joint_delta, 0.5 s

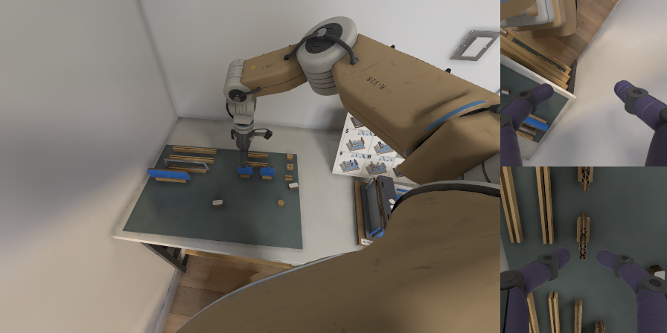R joints 94 16 -126 62 -59 18 -3, 483 -264 108, 0 0 -100, -80 61 0, 24, tips 0 -21 146, 0 20 147. L joints 10 143 49 129 -77 74 68, 179 298 503, 0 1 -100, 4 100 1, 60, tips 0 39 146, 0 -38 146. Torso joints 586. Base. Head -31 52. Camera 81 -39 649, 53 -32 -78, -52 -85 0

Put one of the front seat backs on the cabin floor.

R466492493469527494487501i500500500 L500500500500500500500501t500500500i500500500 B500500500
